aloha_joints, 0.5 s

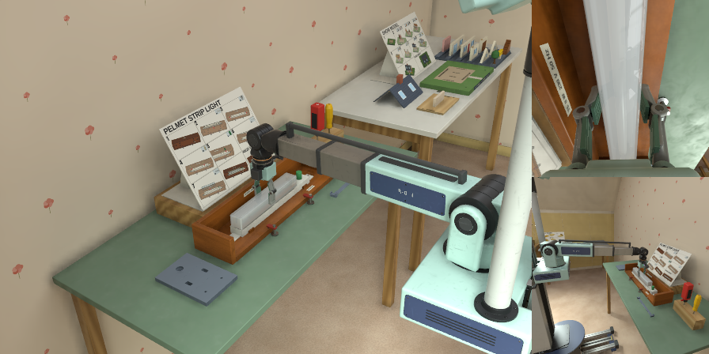R joints 9 86 140 141 0 -87 81, 781 -112 78, 0 0 -100, -100 0 0, 45. Torso joints 661. Base. Camera -223 1178 1107, 53 -68 -50, -81 -59 -5
[0.151, 1.509, 0.140, 0.141, -0.001, -1.510, 1.421, 0.47, 0.661, 0.000, 0.000, 0.000]

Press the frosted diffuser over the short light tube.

[0.152, 1.492, 0.141, 0.142, 0.001, -1.491, 1.421, 0.37, 0.661, 0.000, 0.000, 0.000]
